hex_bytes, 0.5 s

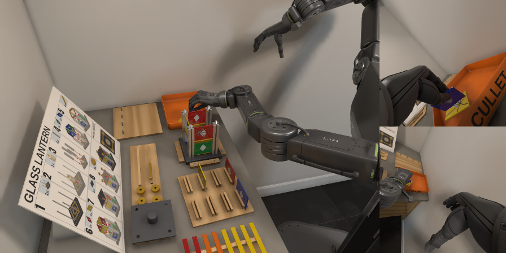R 283 445 961, 0 100 0, -85 0 53, 81, tips 13 -10 103, 18 89 104, 3 90 105, -11 90 102, -24 88 86. L 10 638 888, -60 79 13, 77 62 -16, 1, tips 13 -31 105, 17 -44 106, 4 -45 106, -10 -45 102, -23 -54 92. Base. Camera 695, -1 64 77, 100 1 0

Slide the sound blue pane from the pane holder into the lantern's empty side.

800800800800800800000800800800800800800800800800800800800800800800800800805800800800B2A7FE8948027FF7538037FF7698028007767FF7FF771800800800800
